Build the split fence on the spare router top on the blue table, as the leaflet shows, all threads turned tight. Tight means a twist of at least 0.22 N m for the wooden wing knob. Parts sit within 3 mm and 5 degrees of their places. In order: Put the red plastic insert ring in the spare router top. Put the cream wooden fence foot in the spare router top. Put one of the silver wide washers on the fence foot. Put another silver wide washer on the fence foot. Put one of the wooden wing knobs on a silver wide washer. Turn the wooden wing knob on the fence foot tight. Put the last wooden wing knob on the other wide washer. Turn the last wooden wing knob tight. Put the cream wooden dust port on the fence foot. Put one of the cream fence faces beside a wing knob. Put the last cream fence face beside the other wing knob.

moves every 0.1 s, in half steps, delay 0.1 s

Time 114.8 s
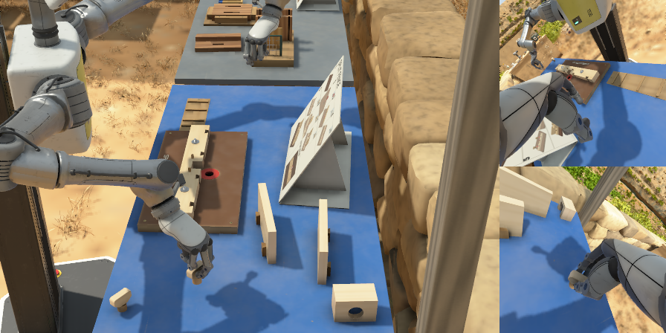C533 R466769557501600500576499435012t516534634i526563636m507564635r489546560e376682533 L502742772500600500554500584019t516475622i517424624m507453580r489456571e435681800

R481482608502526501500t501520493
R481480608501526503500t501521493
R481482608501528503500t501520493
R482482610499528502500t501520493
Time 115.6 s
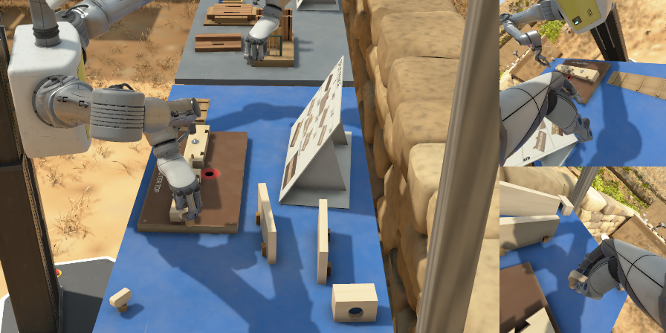C533 R459761601502600500546499411012t516534634i526563636m507564635r489546560e432668550 L502742771500600500554500584019t516475622i517424624m507453580r489456571e434681800

R479482607501528503500t500520493e623478639
R481482608502526501500t500520493e602486634
R481482608502526501500t500520493e581492629
R480484606502526501500t500520493e564496622
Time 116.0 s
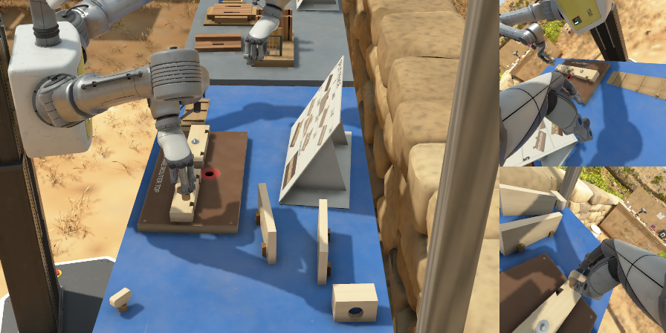C533 R455758623503600499528499404012t516534634i526563636m507564635r489546560e459661579 L502742772500600500555500584019t516475622i517424624m507453580r489456571e434681801

R483496595503524502500t500520493e550504607
R485510577503518502500t500520493
R491524545502510501500t500520493
R496530517502504501500t500520493
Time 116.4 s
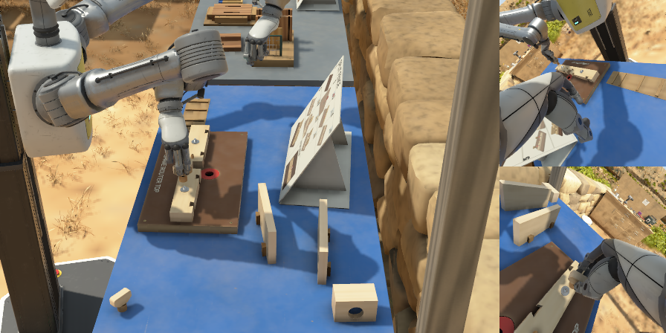C533 R452758642502600499514499401012t516534634i526563636m507564635r489546560e470661602 L502742772500600500554500584019t516475622i517424624m507453580r489456571e434681801

R497520501t500520493
Rt500520493
R498500499t500520493
Rt499520493
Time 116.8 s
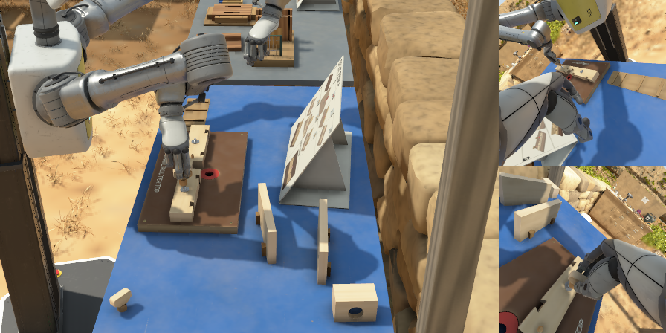C533 R452761642501600500512499401012t516534634i526563636m507564635r489546560e473665606 L502742772500600500555500584019t516475622i517424624m507453580r489456571e434681801

Rt499520493
Rt499520493
R497500498t499520493
R498500496t499520493
Rt499520493
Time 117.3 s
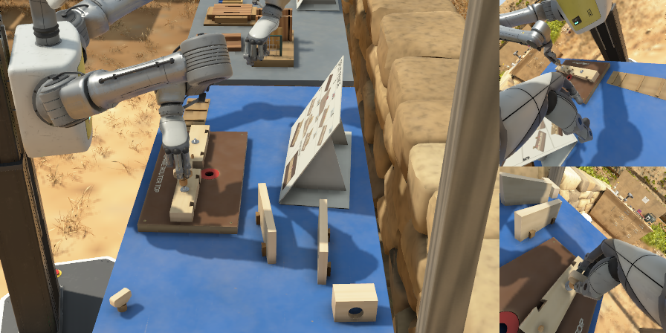C533 R452762642501600500512500401012t516534634i526563636m507564635r489546560e473665606 L502742772500600500554500584019t516475622i517424624m507453580r489456571e434681801

Rt499520493
Rt499520493
Rt499520493
R497502501501500498500t499520493
R499510502t499520493
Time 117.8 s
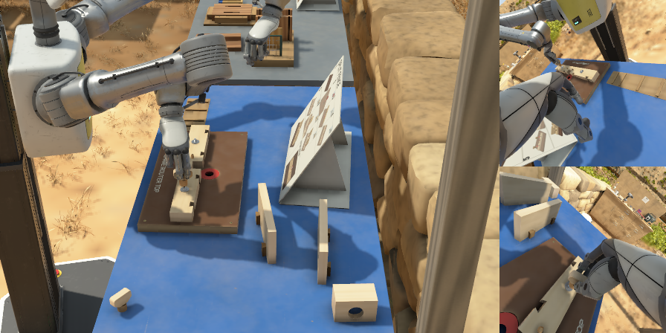C533 R452762642502600500512500401012t516534634i526563636m507564635r489546560e472665605 L502742772500600500554500584019t516475622i517424624m507453580r489456571e434681801

R500514500501500498500t499520493
R500514500t499520493
R498508499501510498500t498520493
R498504499500524500500t498520493
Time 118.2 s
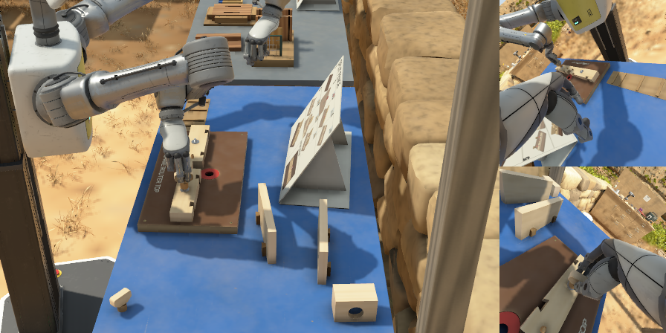C533 R452765642502600500512500401012t516534634i526563636m507564635r489546560e474667606 L502742772500600500554500584019t516475622i517424624m507453580r489456571e434681801

R497500501500534500500t498520493
R497500501500538500500t498520493
R498500499501540498500t498520493e497506483
R498500499503540499500t498520493
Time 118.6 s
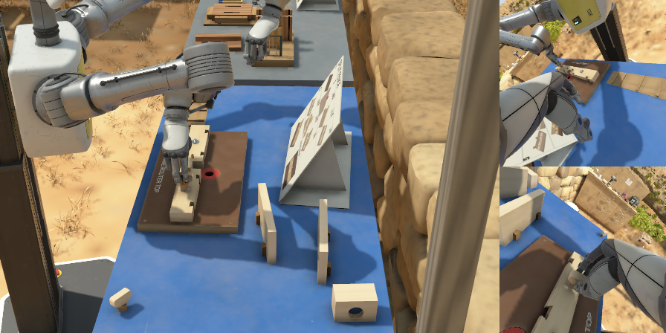C533 R452765642503600500487500401012t516534634i526563636m507564635r489546560e474669604 L502742772500600500554500584019t516475622i517424624m507453580r489456571e434681801

R497500501502540501500t498520493
R498500499500540500500t498520493
R498500499500532500500t498520493
R498500499500516500500t498520493
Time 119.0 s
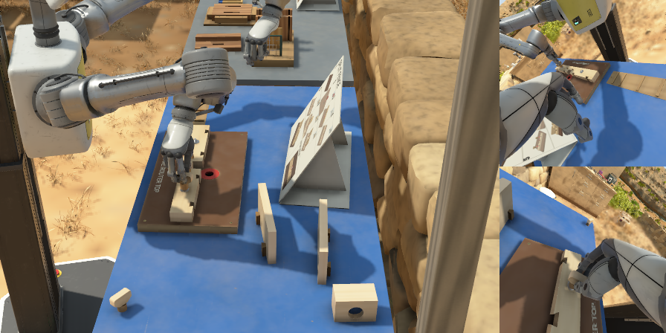C533 R452765642503600499460500408013t516534634i526562636m507564635r489546560e473670600 L502742772500600500554500584019t516475622i517424624m507453580r489456571e434681801

Rt498520493
Rt498520493
Rt498520493
Rt499510497i499494498m500495498
R498498499t500501500i500499500m500499500
Rt500499500i500501500m500501500
hold
R501500503t500500499i500501500m500501500
R502500504t500499500i500501500m500501500
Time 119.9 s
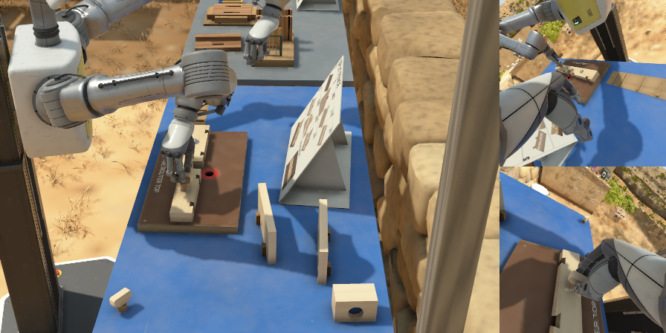C533 R452765642503600499456500410016t515532634i526564636m507565636r489546560e473671599 L502742772500600500554500584019t516475622i517424624m507453580r489456571e434681801

R502500504502500501500t499496500i500505500m500505500r500500501
R501500503t499492500i500512499m500510499r500498505
R503500499t498490500i500514498m500514498r500499506
R508500491499500502500t498489500i499514499m500513499r500499506
